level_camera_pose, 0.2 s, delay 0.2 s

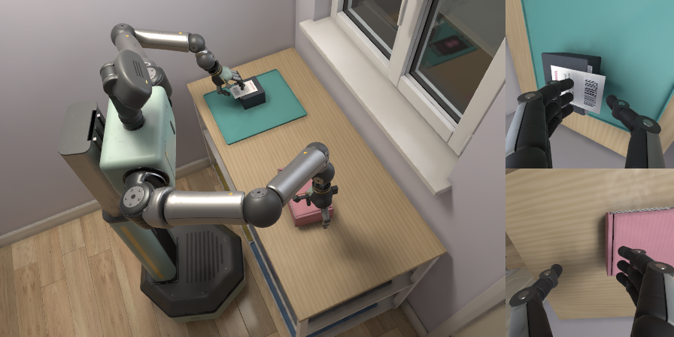R 143 1293 666, 3 100 -8, -25 8 96, 85, tips 0 -52 145, 23 50 147, 0 50 146, -23 50 147. L -184 1335 1334, 39 91 16, -83 42 -36, 50, tips 0 35 145, 23 -33 147, 0 -33 147, -23 -33 147. Base. Camera 2202, -6 83 55, 100 7 0
R536823416503600492475508596085t500500500i500500500m500500500r500500500 L454834583539591516417542464050t500500500i500500500m500500500r500500500 B500500500

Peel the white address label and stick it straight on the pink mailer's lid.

R536823417503600492475508596085 L457839585539591516417542465047t500498500i500502500m500501500r500501500
